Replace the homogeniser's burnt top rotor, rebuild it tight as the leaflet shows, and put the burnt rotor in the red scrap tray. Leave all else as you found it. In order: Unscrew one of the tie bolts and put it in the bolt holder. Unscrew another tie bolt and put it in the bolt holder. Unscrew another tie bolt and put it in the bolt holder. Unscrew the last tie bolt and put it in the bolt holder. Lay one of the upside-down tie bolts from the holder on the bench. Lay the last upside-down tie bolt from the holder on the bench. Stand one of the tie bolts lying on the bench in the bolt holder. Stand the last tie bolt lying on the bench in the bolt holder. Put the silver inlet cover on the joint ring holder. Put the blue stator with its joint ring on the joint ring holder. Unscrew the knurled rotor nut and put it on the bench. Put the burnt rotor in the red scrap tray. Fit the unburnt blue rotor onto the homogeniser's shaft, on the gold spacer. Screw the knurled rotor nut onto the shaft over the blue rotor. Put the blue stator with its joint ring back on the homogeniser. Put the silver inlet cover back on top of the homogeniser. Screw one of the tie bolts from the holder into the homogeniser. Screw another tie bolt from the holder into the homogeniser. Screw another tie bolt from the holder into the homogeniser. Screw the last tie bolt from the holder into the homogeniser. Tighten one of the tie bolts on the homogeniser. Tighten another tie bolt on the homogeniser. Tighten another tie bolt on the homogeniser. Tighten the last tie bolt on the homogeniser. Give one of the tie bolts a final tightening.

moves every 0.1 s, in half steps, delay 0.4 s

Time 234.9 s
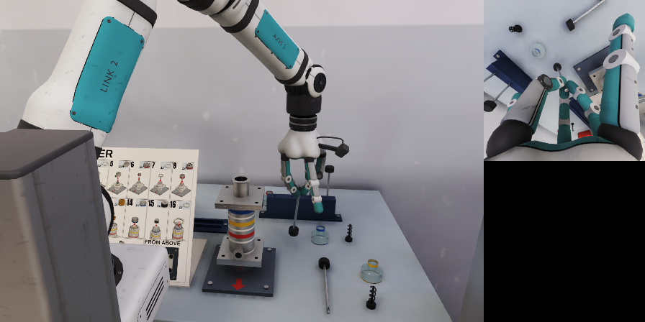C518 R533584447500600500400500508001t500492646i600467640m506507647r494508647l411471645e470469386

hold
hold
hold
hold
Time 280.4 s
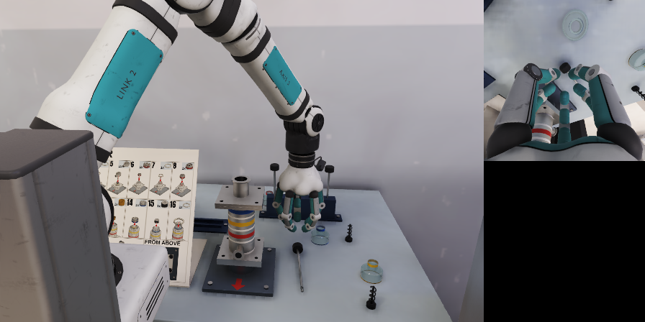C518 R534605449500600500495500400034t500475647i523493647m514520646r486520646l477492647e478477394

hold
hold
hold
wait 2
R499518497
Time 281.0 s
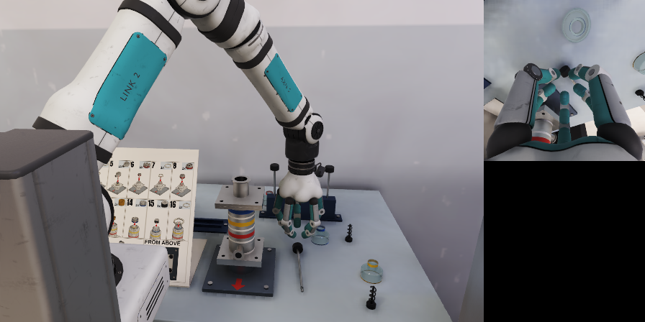C518 R534607448500600500495500400034t500475647i523493647m514520646r486520646l477492647e479477395

R499536497
R499548497500498500500
R501546498
R499536497
R499520497
R498508499
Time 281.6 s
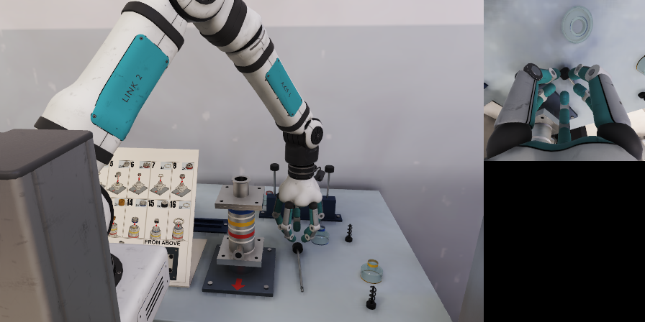C518 R534611448500600500495500400034t500475647i523493647m514520646r486520646l477492647e480479396

R498502499
R498500499
hold
hold
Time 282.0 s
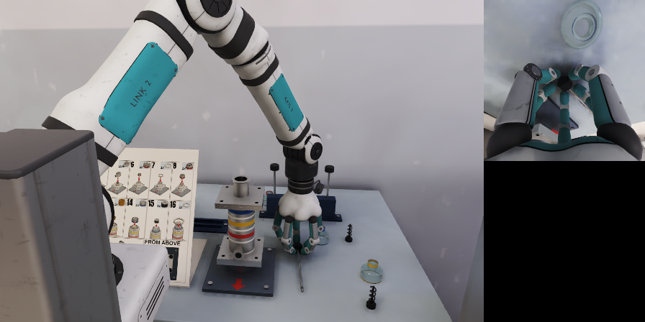C518 R534619448500600500496500400034t500475647i523493647m514520646r486520646l477492647e483482399

hold
Rt500504500i496501500m499498500r502497500l503501500
Rt500507500i493502500m497495500r504495500l506502500
Rt500510500i490503500m495492500r505492500l509503500
Rt500511500i489503500m494491500r506491500l511504500
Rt500506500i499500499m496494500r503495500l500500499
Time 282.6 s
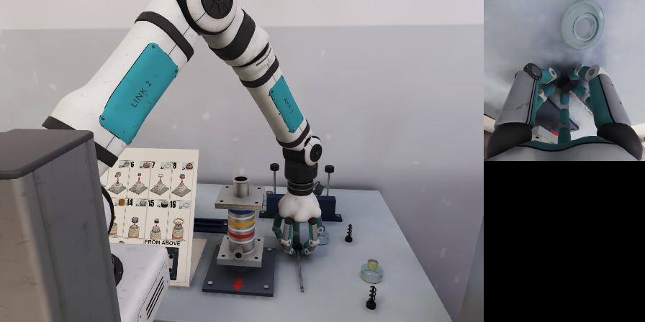C518 R534619448500600500495500400032t500476647i523493647m514520646r486520647l477492647e484483399

Rt500501499i494502497m499498498r502498498l505502497
Rt500508494i483506490m492489492r508489491l516505491
Rt500515489i473509483m486481484r514480484l526508484
Rt500520487i467511477m483476480r518475479l532510478
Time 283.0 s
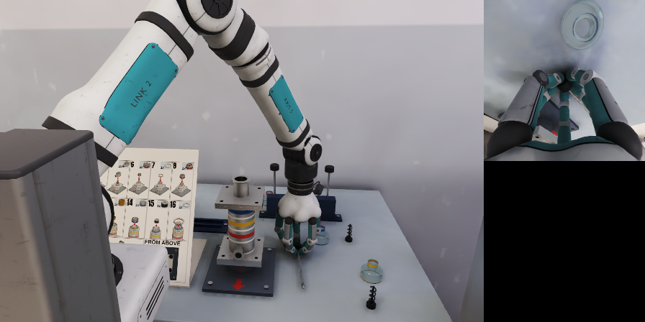C518 R534619448500600500495500400017t500486647i518494649m510514648r490514648l482494649e483483399

Ri468510477r517476480
R499496497
R499492497
R499484497l531508479
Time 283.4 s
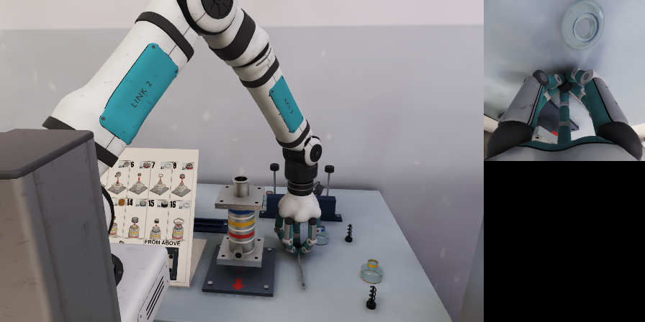C518 R534620448500600500496500400013t500488645i517495648m509513646r491513646l483495647e484483399

R498474499
R500462500
R498452499
R499446497
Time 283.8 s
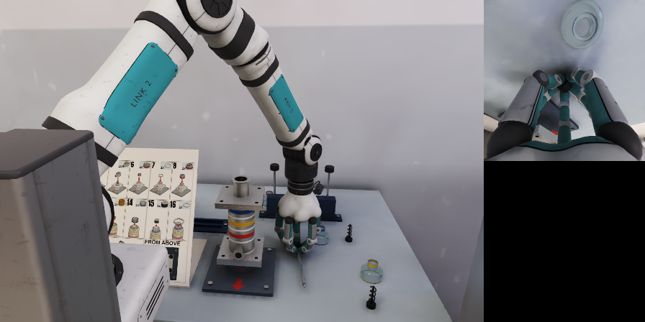C518 R534618448500600500495500400013t500488645i517495648m509513646r491513646l483495647e483482399

R498440499
R500436504
R500432509
R500430513
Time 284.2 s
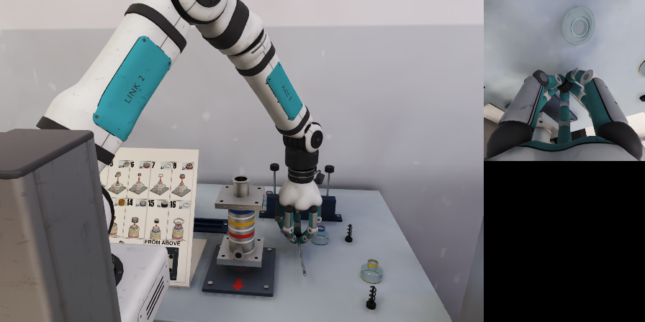C518 R534609448500600500495500400013t500488645i517495648m509513646r491513646l483495647e479478395

R499426518
R499424522
R501422523502500501500i468509477m485477481r515476481l531507479
R501418528509500500500
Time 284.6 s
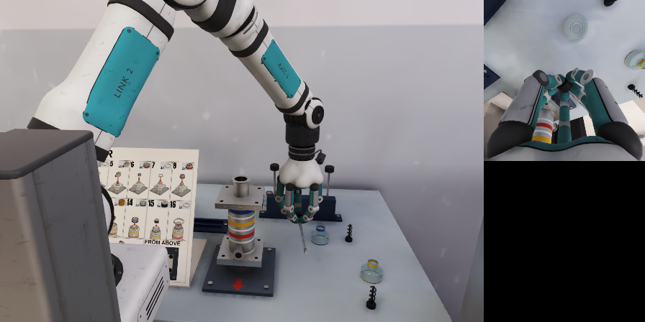C518 R534597450500600501495501400013t500488645i517495648m509513646r491513646l483495647e476474392

R502414530518500501500
R502412535526500498500
R501414537534500500500
R500420538538498500500
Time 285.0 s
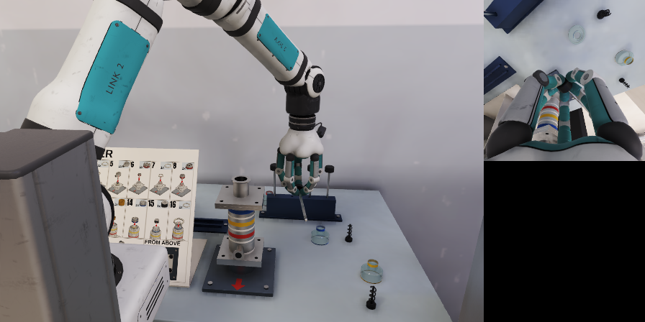C518 R534579456500600503495503400013t500488646i517495648m509513646r491512646l483495647e470470388

R502428538541498499500
R502436538544500499500
R502446535542500498500
R502454530541500499500
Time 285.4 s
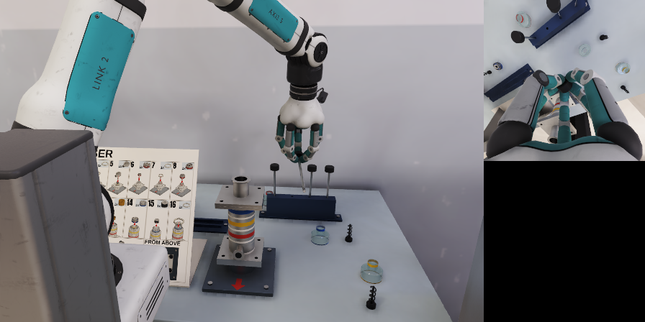C518 R534563464500597522496522403013t500488646i517495648m509512646r491512646l483494647e466467383

R502460530541500499500
R502462530543500500500
R500464530543498500500
R501466528544498499500i467508477m486477481
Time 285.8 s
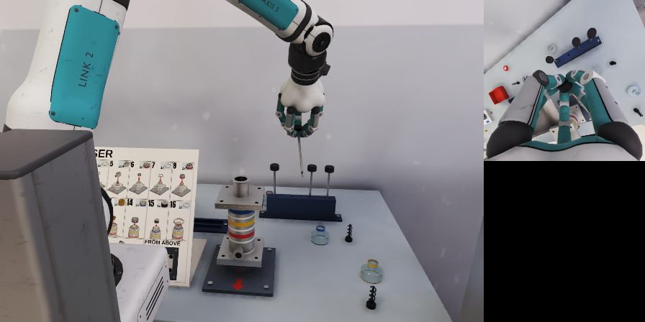C518 R535548474501584554497554416013t500488646i517495648m509512646r491512646l483494647e462464376

R502470526544500499500
R500474525544500499500
R500478525543500500500
R501482523541500499500
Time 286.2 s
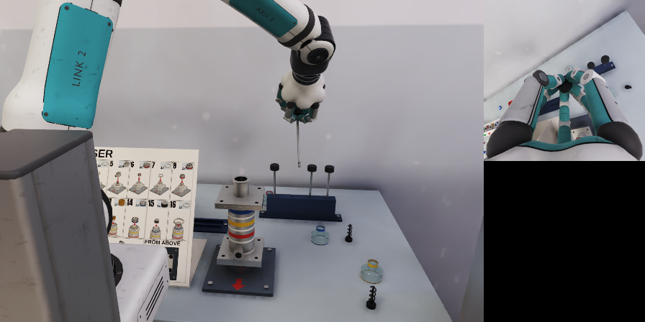C518 R535540481501564577498577436012t500487646i517495648m509512646r491512646l483494647e461463374

R502486522539500498500
R500490521539500498500
R499492518537500499500
R500496516535500498500
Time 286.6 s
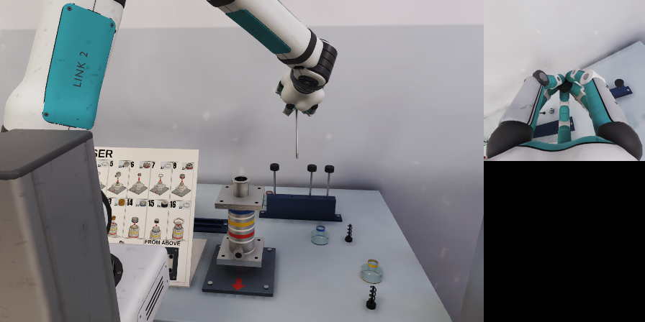C518 R535536487501541591498591459012t500487646i517494648m509512646r491512646l483494647e462463374

R500498513532500499500
R500500509523500499500
Rt500519487i467508476m486478482r514477482l531507479
R498496499
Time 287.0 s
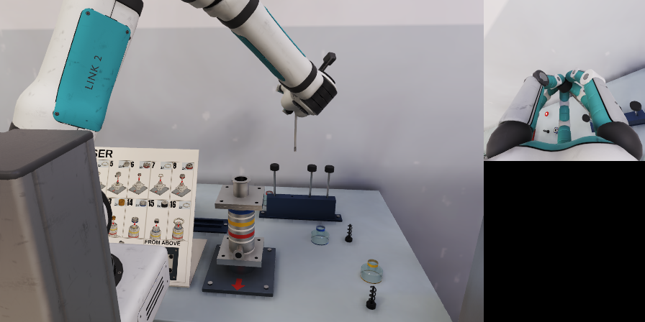C518 R536533492502512599499599488012t500487646i517494648m509512646r491512646l483494647e469467379

hold
hold
hold
hold
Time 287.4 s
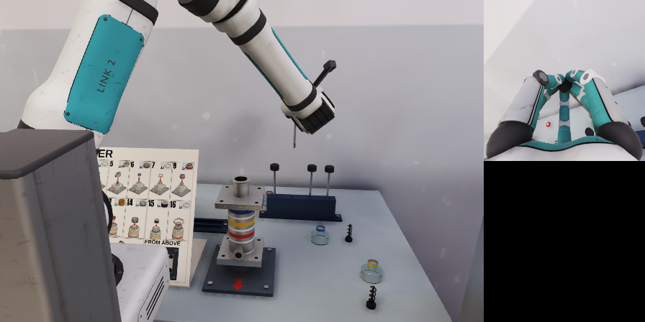C518 R536533494502502600500600498012t500487646i517494648m509512646r491512646l483494647e472468382

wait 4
R499520497502500501500
R499542497
R499562497
R499570497503500499500
R499578497t500520487m487478483l531506479
R499580497
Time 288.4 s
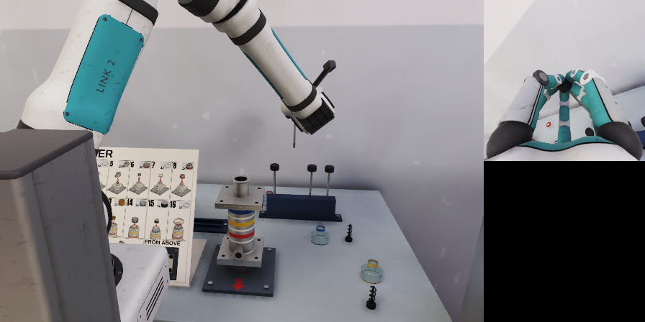C518 R536536494502501600499600499012t500487646i517494648m509512646r491512646l483494647e474470383

R499578497
R497574496503500499500
R497564496
R497550496
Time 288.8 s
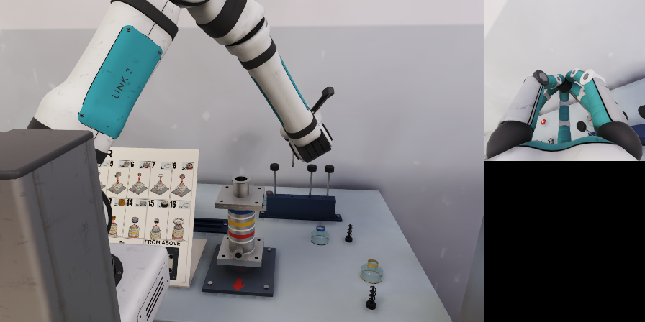C518 R536552493502500600499600500012t500487646i517494648m509512646r491512646l483494647e482477390

R499528497t500519487r513477483
R499508497
hold
hold
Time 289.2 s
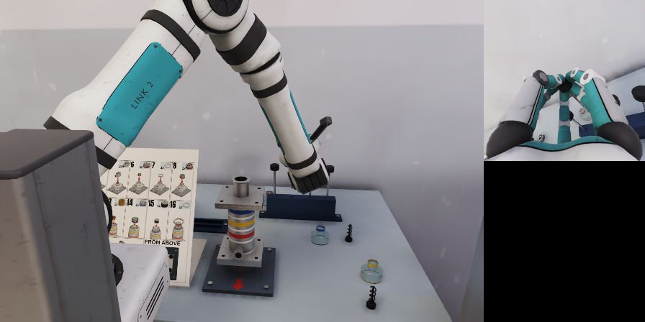C518 R536566493502499600500600501012t500487646i517494648m509512646r491512646l483494647e488483394

hold
hold
hold
hold
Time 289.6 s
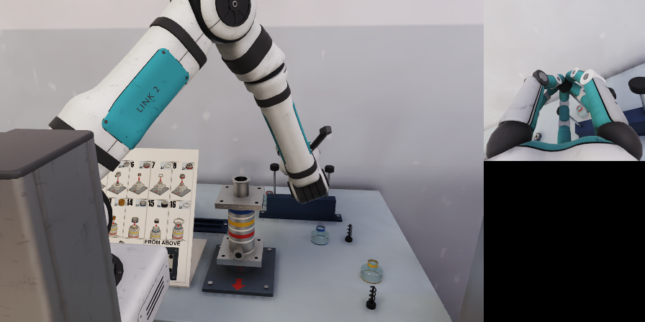C518 R536569493502499600500600501012t500487646i517494648m509512646r491512646l483494647e490485396

hold
R499500497
R501502498
hold
R498500499
R498500499t500520486i466508475
R498502499
hold
R499500497
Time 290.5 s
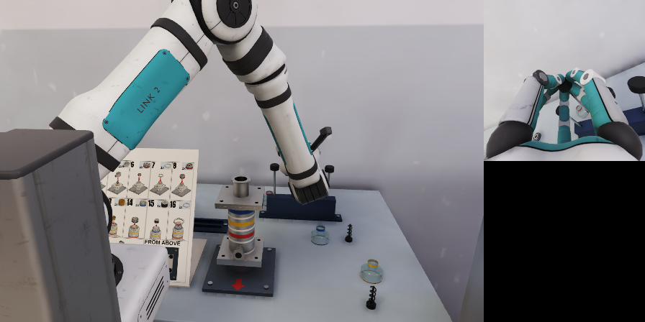C518 R536570493502499600500600501012t500487646i517494648m509512646r491512646l483494647e491486396

hold
Rt500519487m487479484r512478483l532505478
hold
hold
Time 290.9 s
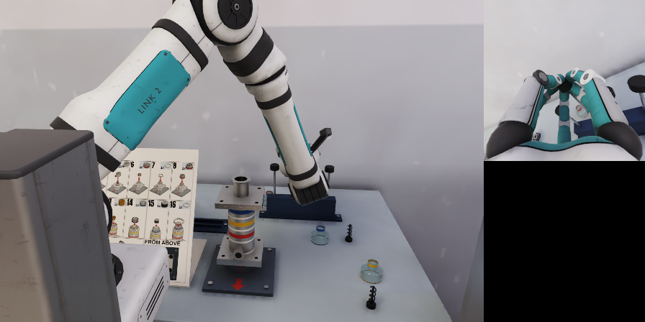C518 R536571493502499600500600501012t500487646i517494648m509512646r491512646l483494647e491486396

R496502498
R496508498
R499514497
R499518497
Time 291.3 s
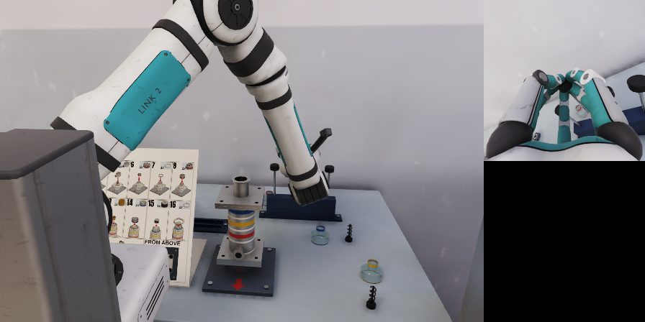C518 R536571493502499600500600501012t500487646i517494648m509512646r491512646l483494647e491486396

R499524497
R498528499
R498528499
R499522497
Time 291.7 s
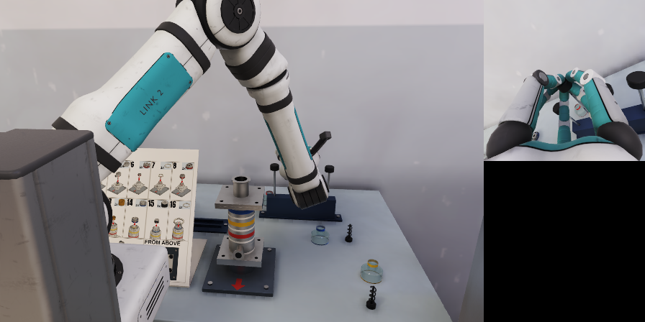C518 R536573493502499600500600501012t500487646i517494648m509512646r491512646l483494647e492487397

R497516496
R499510497
R498504499t500520486i466507474m488479484r512479484l532506478
hold
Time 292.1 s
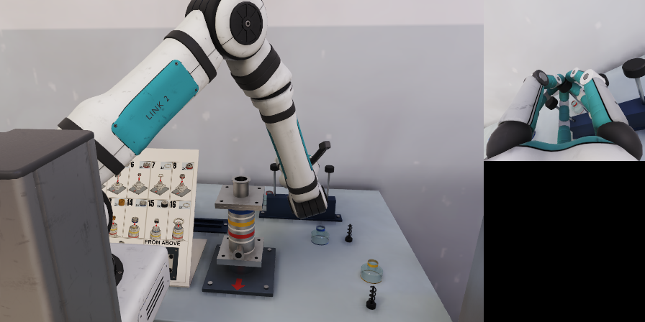C518 R536579493502499600500600501012t500487646i517494648m509512646r491512646l483494647e495491399

hold
hold
Rt500510494i481504489m494489493r506489493l517503491
Rt500500501i499500500m500499500r500499500l501500500
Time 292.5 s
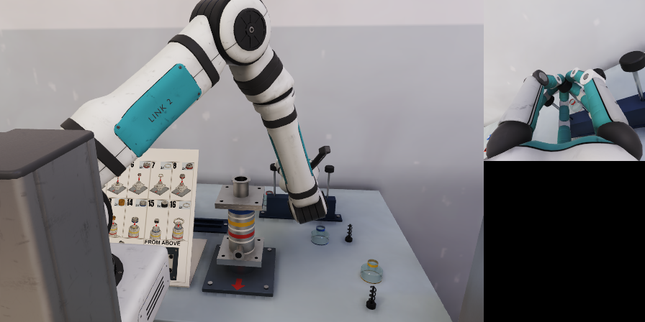C518 R536582493502499600500600501012t500487646i517494648m509512646r491512646l483494647e496493400

Rt500499500i501500500m500501500r500501500l499500500
hold
Rt500500499i500500499m500500499r500500499l500500499
Rt500499499m501500499r499500499
Rt500495499i504498499m503503499r497503499l496498499
Rt500490500i506498499m506507500r495507500l494498499
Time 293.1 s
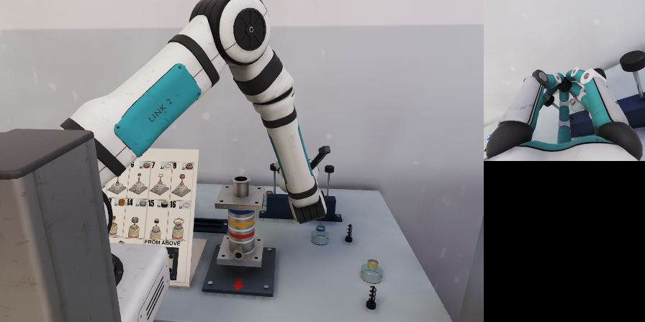C518 R536582493502499600500600501016t500485647i519494648m510514646r490514647l481494648e496493400

Rt500492501i505498499m505507501r495507501
Rt500496501i502500500m503504501l498500500
Rm500501501
Rr500499500l501501500
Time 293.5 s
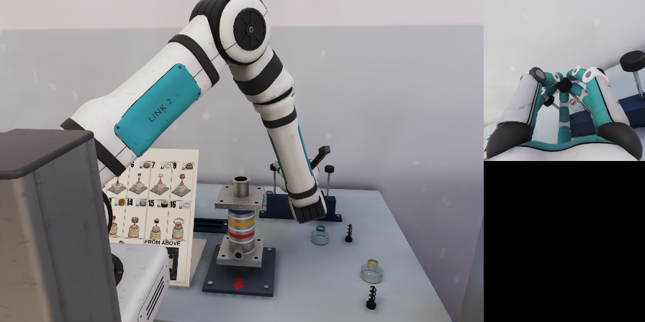C518 R536582493502499600500600501025t500480646i522492647m512517645r488517646l478492647e496493400

R499500490m499499500l501500500
R498500474
R497498460
R497496451r501499500
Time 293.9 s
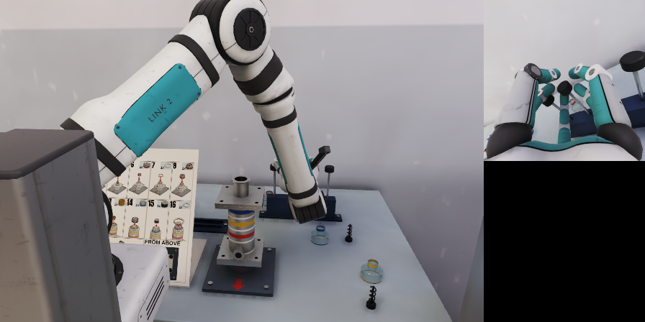C518 R536582493502499600500600501035t500476647i524492647m515521647r485521647l476492647e496493400

R497498451
R499498456
R499498468
hold
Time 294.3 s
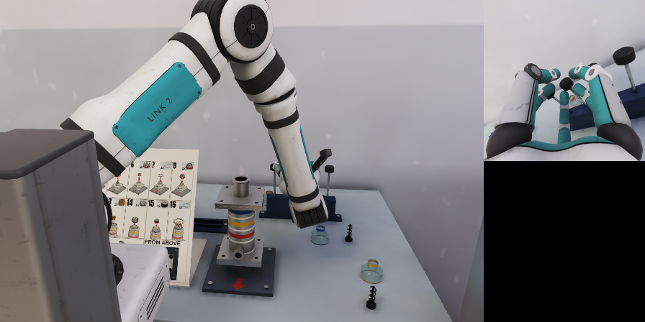C518 R536582487502499600500600501034t500476647i524492647m514520647r485521647l476492647e496492398

hold
R498498499
hold
R499496497
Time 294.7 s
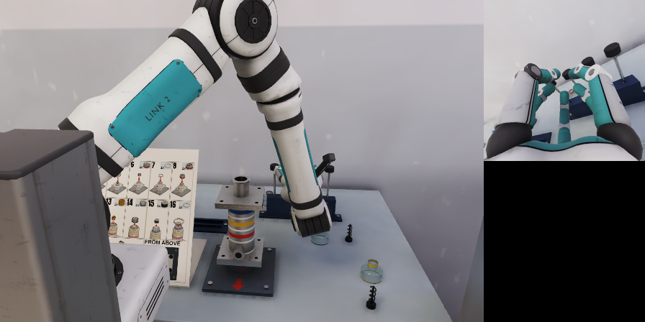C518 R536582480502499600500600501033t500476647i524492647m514520647r486520647l476492647e498491394

R499490497
R498480499e500484500
R498468499e502472501
R498460499e502462501
R497454496e500458500
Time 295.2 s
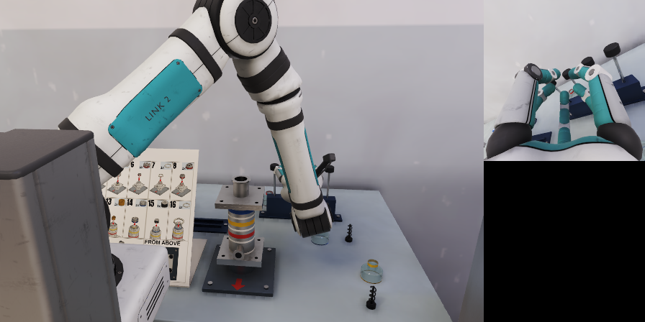C518 R536581480502499600500600501033t500476647i524492647m514520647r486520647l476492647e498490393

R497446496e496450498
R499444497e496450498
R498448499e498454499
R498454499e500458500
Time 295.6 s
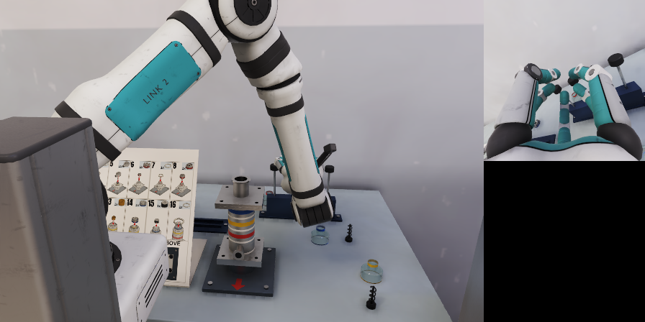C518 R536574480502499600500600501033t500476647i524492647m514520647r486520647l476492647e497483393

R498456499e500458500
R499454497e500458500
R497456496e502460501
R497456496e502460501
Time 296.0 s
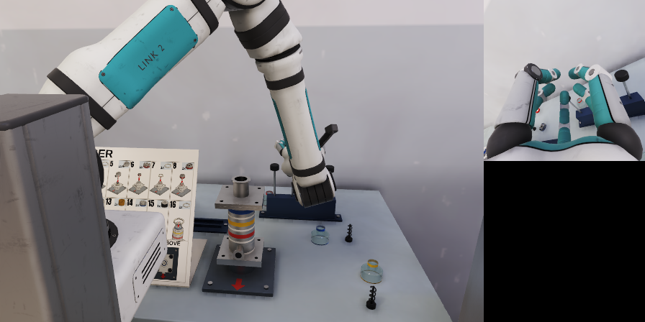C518 R536563480502499600500600501033t500476647i524492647m514520647r486520647l476492647e497472393

R498454499e500458500
R498456499e500458500
R496456498e500460500
R497458496e502460501
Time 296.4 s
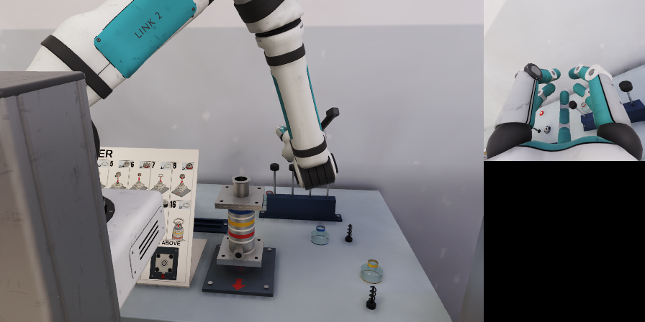C518 R536555479502499600500600501033t500476647i524492647m514520647r486520647l476492647e497465393

R499456497e502458501
R499456497e502458501
R498454499e500458500
R498456499e500460500
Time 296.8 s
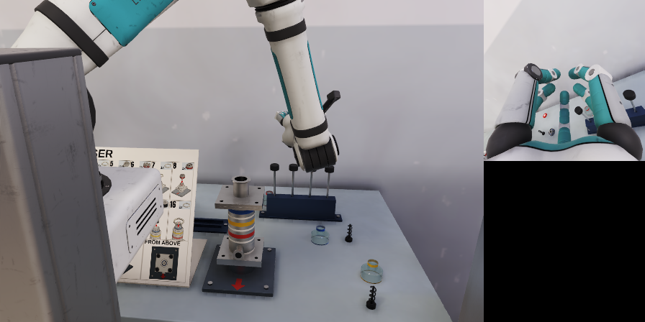C518 R536546480502499600500600501033t500476647i524492647m514520647r486520647l476492647e497456393

R499458497e502460501
R497456496e502458501
R497452496e500456500
R498452499e500456500
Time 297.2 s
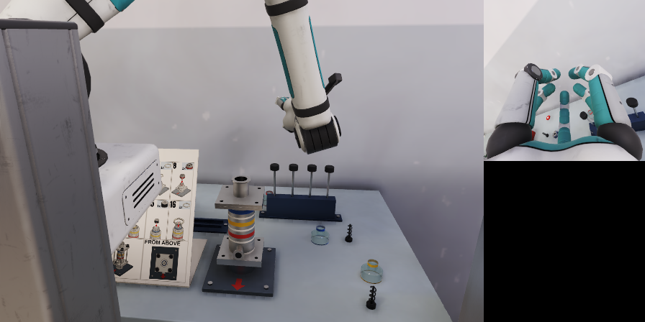C518 R536535480502499600500600501033t500476647i524492647m514520647r486520647l476492647e497445393

R498456499e502458501
R496462498e505462503
R497470496e507470504
R499478497e504480502
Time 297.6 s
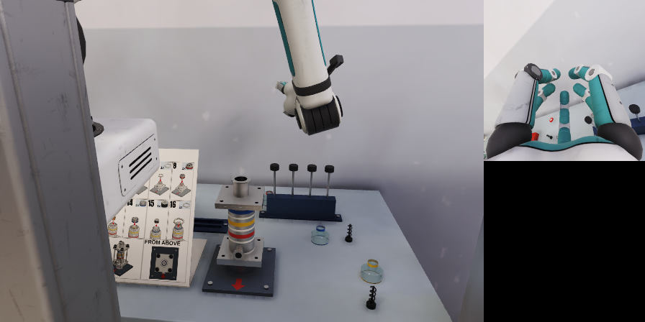C518 R536527480502499600500600501033t500476647i524492647m514520647r486520647l476492647e497438393

hold
hold
R492500489493498476500t500499500m501501500r499501500l499500500
R484506480483498448500t500495500i504499500m503504500r497504500l496499500
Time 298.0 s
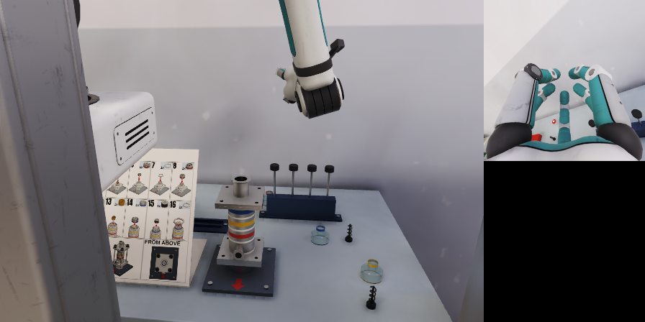C518 R536520480502499600500600501033t500476647i524492647m514520647r486520647l476492647e498429393

R478510470474494425500t500492500i507498500m505506500r495506500l493498500
R472516467470490411500t500490500i510497500m506508500r494508500l491497500
R473518465469484406500
R472518464467478405500
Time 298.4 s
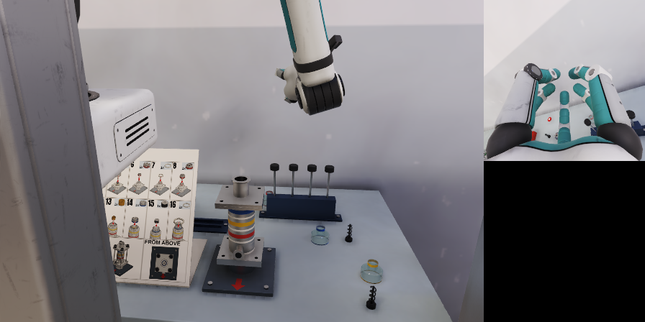C518 R535521478501503600512599497034t500475647i524492647m515520646r485521647l476492647e497428393

R473518465466472407500l498499500
R473518465467468410500
R472518467468462412500
R472516467468456412500
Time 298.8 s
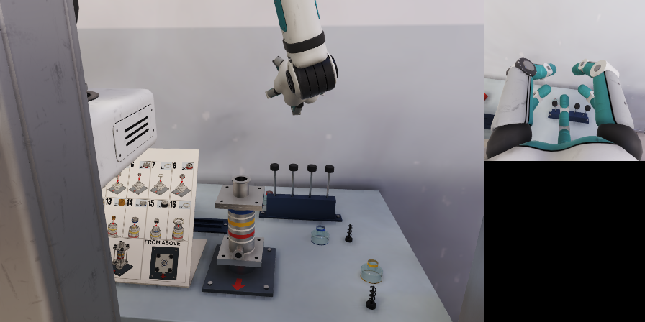C518 R529526471501526596576562482055t500464647i534489647m521528646r479529647l467489646e489418387

R474518468468450415500
R473518465467446418500
R475518466466442423500
R472518467467438426500
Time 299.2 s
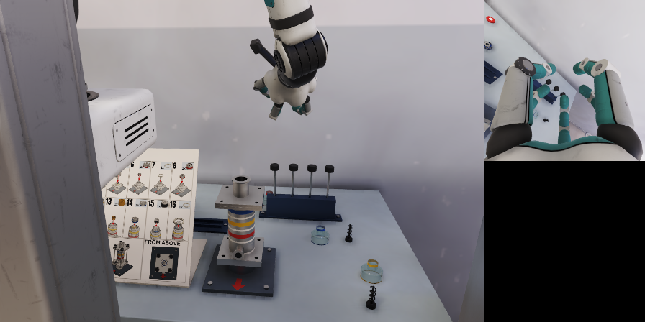C518 R524530464501546589600507495056t500464647i534489647m521529646r479529647l466489647e483413383

R474520468467434430500
R474520468467430435500
R474520468467426439500
R474520468468424442500
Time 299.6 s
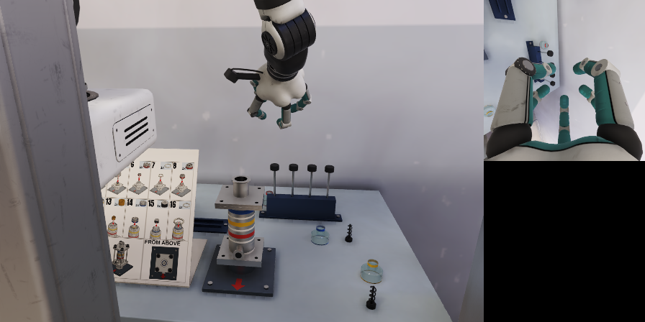C518 R519535457500565576580454539056t500464647i534489647m521529646r479529647l466489647e476408380

R474520468469420447500
R474520468468416453500
R474520468468414458500
R474520468468412462500
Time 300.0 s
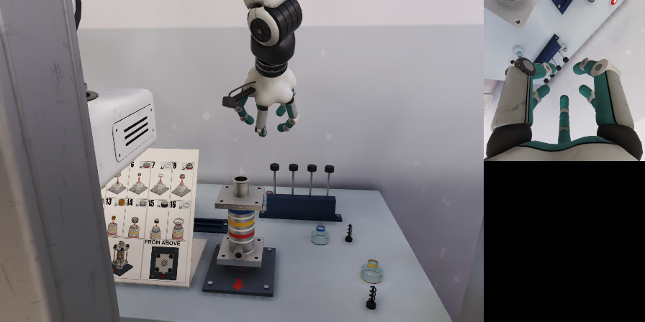C518 R513541449501583556512444582056t500464647i534489647m521529646r479529647l466489647e468404379

R474522468467410469500
R474522468467408473500
R475522466468404478500
R475524466468406483500
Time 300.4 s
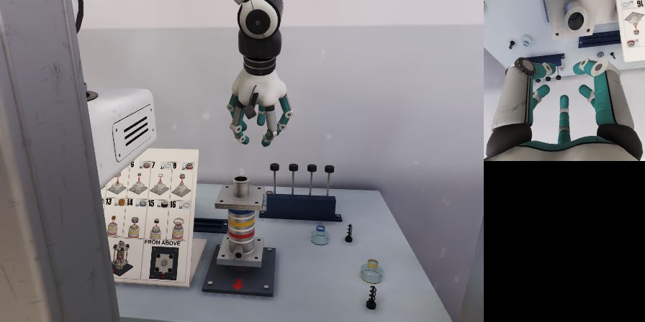C518 R507545442500593536443471577056t500464647i534489647m521529646r479529647l466489647e465403380

R479530471472416489500
R483540477476430494500
R488558484485456499500
R493574492493482501500
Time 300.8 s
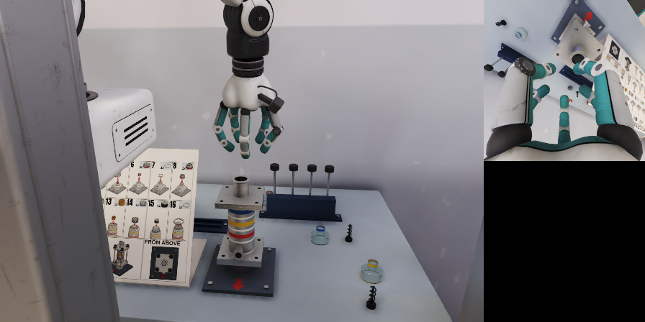C518 R502551434500599513403497525056t500464647i534489647m521529646r479529647l466489647e464404384

R500570496
R501554498
R499528497501500498500
hold
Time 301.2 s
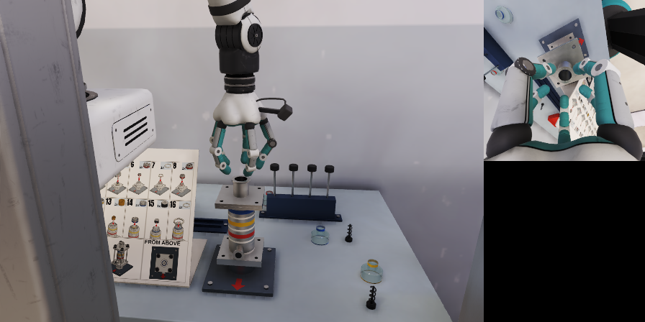C518 R499561431500600501400500490056t500464647i534489647m521529646r479529647l466489647e467408390

hold
hold
hold
hold
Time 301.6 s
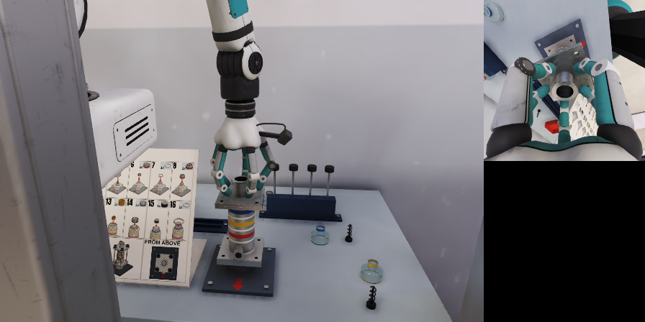C518 R499571431500600500401500490056t500464647i534489647m521529646r479529647l466489647e474415399

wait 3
Rt500501500i497500500m499499500r501499500l501501500
Rt500505500i494502500m497496500r503496500l504502500
Rt500508500i491503500m495494500r505493500l508503500
Rt500510500i490503499m494492500r506491500l510503500
Rt500511500i489503499m494491500r507491500l511503500
Rt500505500i494502500m496494500r503495500l505501500
